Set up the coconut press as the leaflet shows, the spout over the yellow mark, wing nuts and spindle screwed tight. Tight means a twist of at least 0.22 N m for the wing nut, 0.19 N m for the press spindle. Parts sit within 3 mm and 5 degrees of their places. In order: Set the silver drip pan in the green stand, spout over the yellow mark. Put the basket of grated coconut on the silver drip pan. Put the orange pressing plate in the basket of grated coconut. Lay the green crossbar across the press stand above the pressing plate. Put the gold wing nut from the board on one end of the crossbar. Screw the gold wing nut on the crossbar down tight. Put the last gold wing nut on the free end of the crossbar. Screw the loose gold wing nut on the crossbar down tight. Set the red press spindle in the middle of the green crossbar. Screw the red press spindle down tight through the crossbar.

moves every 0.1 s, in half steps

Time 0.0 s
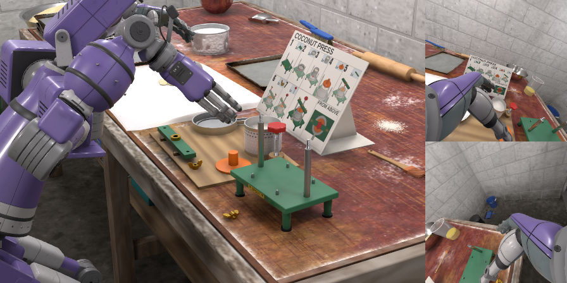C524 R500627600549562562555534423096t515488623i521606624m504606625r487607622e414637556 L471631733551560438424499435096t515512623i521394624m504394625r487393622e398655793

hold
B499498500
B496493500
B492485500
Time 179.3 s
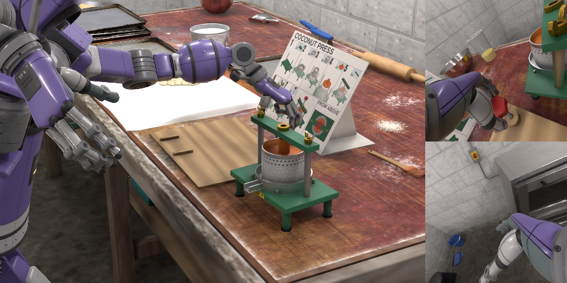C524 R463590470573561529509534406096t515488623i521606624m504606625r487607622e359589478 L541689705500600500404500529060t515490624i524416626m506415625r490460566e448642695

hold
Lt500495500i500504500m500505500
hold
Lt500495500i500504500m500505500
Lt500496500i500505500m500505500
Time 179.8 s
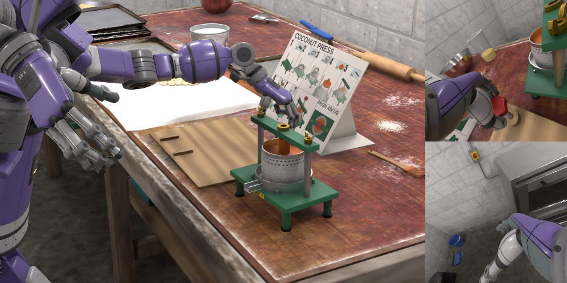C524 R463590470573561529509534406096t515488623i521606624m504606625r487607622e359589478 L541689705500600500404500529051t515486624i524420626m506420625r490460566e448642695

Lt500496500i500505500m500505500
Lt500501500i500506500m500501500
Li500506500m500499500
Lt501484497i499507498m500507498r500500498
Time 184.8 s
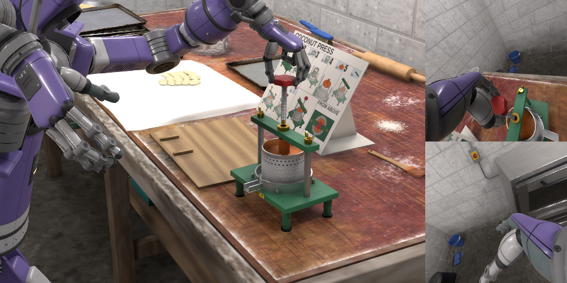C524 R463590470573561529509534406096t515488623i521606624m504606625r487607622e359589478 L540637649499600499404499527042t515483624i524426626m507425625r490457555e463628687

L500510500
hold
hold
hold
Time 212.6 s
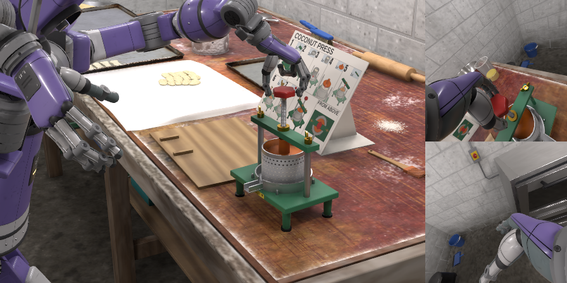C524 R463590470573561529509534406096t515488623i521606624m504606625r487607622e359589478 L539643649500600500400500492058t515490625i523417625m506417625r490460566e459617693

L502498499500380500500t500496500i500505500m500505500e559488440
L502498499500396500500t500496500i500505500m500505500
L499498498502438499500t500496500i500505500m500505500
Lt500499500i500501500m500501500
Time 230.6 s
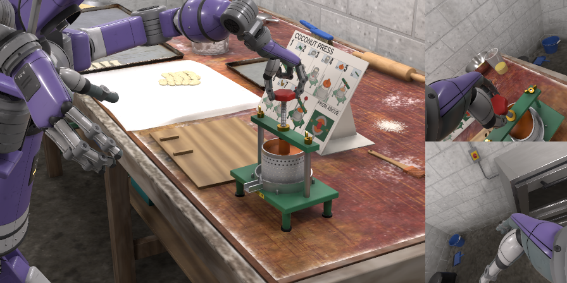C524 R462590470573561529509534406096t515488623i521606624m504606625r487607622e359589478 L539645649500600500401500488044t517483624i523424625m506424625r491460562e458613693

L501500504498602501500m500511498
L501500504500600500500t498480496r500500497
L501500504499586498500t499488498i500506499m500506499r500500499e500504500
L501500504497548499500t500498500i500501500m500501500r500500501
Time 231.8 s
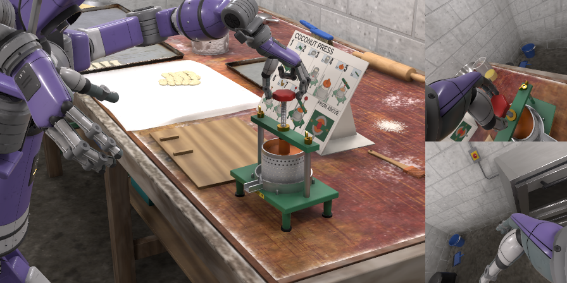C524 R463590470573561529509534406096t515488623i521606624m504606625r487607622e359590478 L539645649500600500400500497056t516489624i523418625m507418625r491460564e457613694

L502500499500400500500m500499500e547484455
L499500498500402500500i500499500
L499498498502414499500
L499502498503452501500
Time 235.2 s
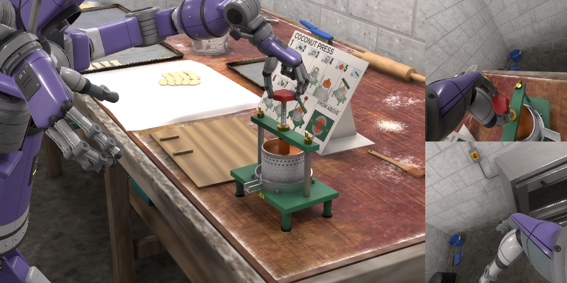C524 R463590470573561529509534406096t515488623i521606624m504606625r487607622e359589478 L540645649500600500404500526044t522483625i523424626m505426625r489457556e455614696

Lt499501500i500499500
Lt499501500i500498500m500498500
Lt499502500i500498500m500498500
Lt498506500i500494500m500493500r500501502
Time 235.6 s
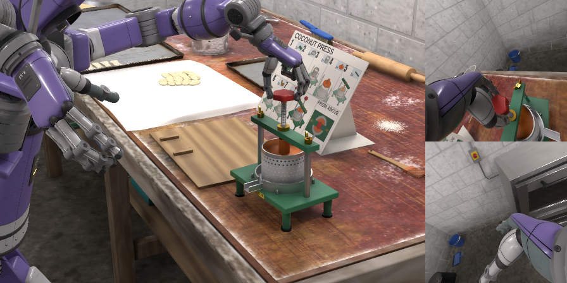C524 R463590470573561529509534406096t515488623i521606624m504606625r487607622e359589478 L540645649500600500404500528049t521486625i523421626m505423625r489457556e455614696

Lt496507500i500494500m501492500r500502506
L500500500t495504500r501503507
Lm501498500r501502506
L500498500r500500504
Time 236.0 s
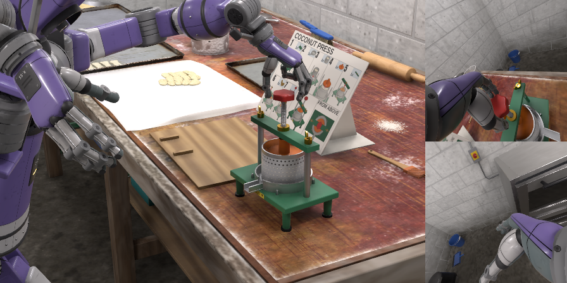C524 R463590470573561529509534406096t515488623i521606624m504606625r487607622e359589478 L540645649500600500404500528061t516492625i523416626m506416625r490460564e455614696

L500490500t499499500
L499480498t499499500
L496466495499500498500r500500501e498482501
L488458490500498494500t499501500i500498500m500498500
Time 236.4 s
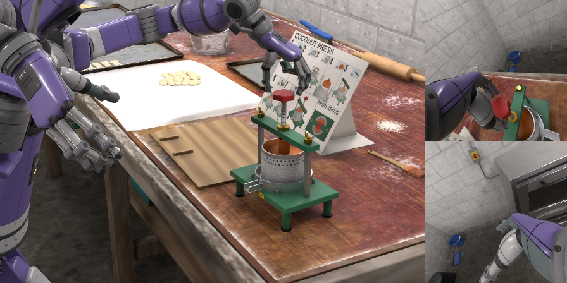C524 R463590470573561529509534406096t515488623i521606624m504606625r487607622e359589478 L539640648501600500404501528060t515491625i523416626m506416625r490459566e455613696

L471454479501496487500
L455458463501494480500t500503500i500497500m500497500
L439464450501492474500
L430470443502490470500t500503500i500497500m500497500
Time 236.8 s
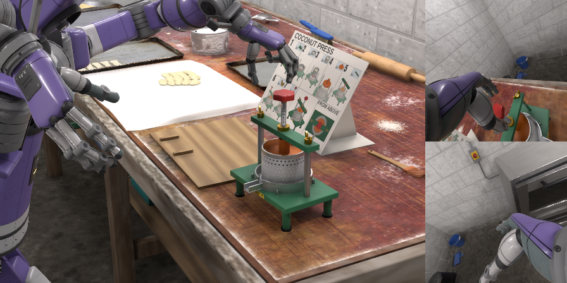C524 R463590470573561529509534406096t515488623i521606624m504606625r487607622e359589478 L529632640517599501404516523066t515493625i523413626m506413625r490459566e451610699

L430476443502490470500m500498500
L442480453499492475500t500502500m500498500
L458486466499494481500
L475492477500496489500
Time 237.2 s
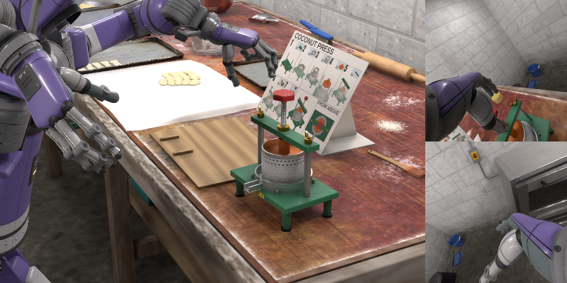C524 R463590470573561529509534406096t515488623i521606624m504606625r487607622e359589478 L519628632534594503407532517070t515495625i523411626m506411625r490459566e448610701

L490498489500498496500
hold
L500500500
hold
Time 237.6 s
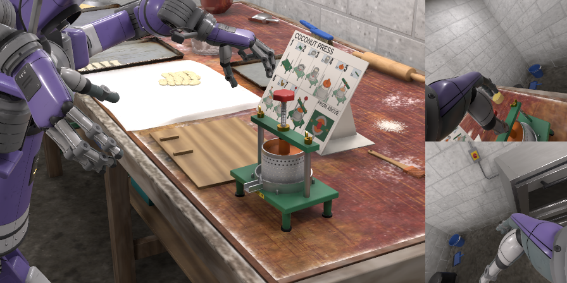C524 R463590470573561529509534406096t515488623i521606624m504606625r487607622e359589478 L519628631534594503407533517070t515495625i523411626m506410625r490459566e449610700

hold
hold
hold
hold
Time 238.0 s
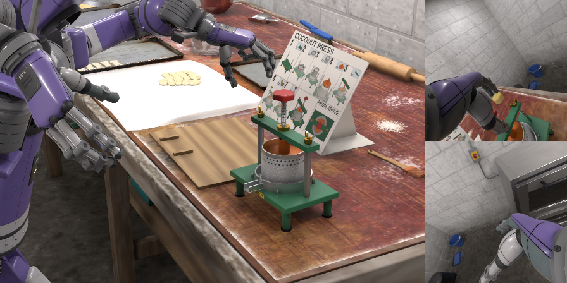C524 R463590470573561529509534406096t515488623i521606624m504606625r487607622e359589478 L519628631534594504407533517070t515495625i523411626m506410625r490459566e449610700

hold
hold
hold
hold
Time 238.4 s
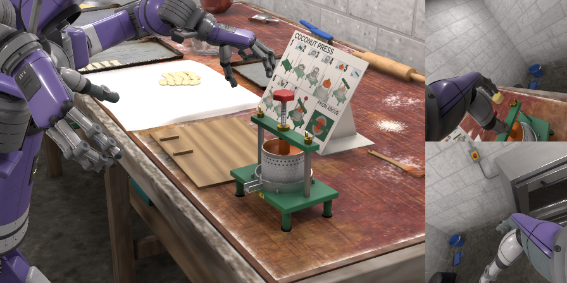C524 R463590470573561529509534406096t515488623i521606624m504606625r487607622e359589478 L519628631534594503407533517070t515495625i523411626m506410625r490459566e449610700

done
